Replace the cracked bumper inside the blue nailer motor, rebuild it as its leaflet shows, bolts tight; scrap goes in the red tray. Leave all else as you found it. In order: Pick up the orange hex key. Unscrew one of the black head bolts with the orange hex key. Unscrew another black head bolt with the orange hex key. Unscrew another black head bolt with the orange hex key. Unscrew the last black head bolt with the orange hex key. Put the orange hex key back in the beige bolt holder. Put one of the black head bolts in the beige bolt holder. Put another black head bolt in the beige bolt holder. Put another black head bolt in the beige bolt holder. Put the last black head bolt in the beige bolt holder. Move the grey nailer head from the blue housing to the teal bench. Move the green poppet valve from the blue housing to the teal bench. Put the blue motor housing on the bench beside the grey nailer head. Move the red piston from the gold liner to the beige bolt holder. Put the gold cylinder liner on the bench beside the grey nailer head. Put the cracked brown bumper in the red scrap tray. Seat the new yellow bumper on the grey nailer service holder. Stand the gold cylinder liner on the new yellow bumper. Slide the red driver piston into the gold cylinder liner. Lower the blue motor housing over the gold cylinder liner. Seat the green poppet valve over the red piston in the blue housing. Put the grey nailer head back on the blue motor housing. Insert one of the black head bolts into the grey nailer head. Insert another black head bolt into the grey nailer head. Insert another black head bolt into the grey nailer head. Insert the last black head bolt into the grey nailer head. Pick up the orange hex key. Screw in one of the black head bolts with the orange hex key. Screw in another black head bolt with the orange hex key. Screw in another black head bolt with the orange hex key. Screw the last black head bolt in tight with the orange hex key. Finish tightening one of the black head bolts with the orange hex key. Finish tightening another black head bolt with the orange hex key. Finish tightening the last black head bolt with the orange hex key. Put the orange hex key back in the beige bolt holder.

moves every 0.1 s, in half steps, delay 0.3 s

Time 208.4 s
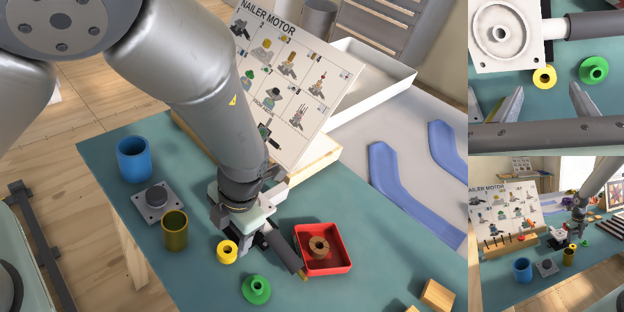C545 R513649337500600500562500421066e479516298

hold
R500502502
R500510502
R500522500
R502538500
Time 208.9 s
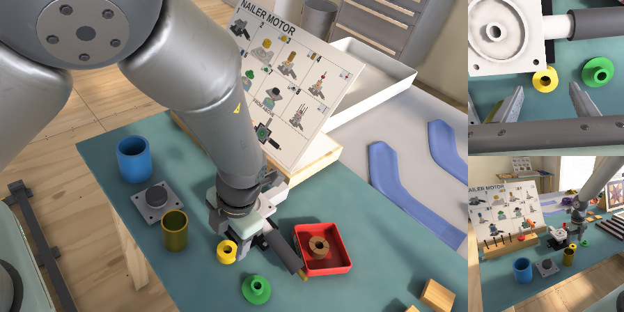C545 R512652337500600500562500421066e480518299

R502548502
R500540502
R498526500
R498512498
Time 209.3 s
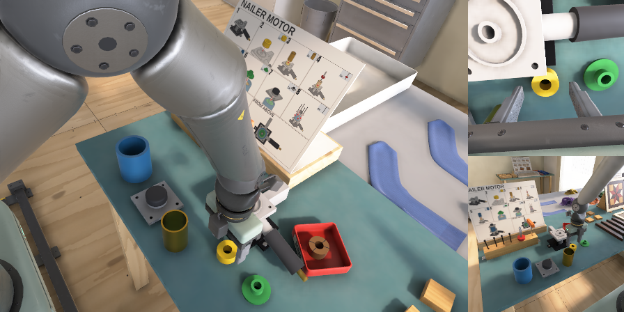C545 R513657337500600500562500421066e483521301

R500504500
hold
R500500500500500500460
R500500500500500500460
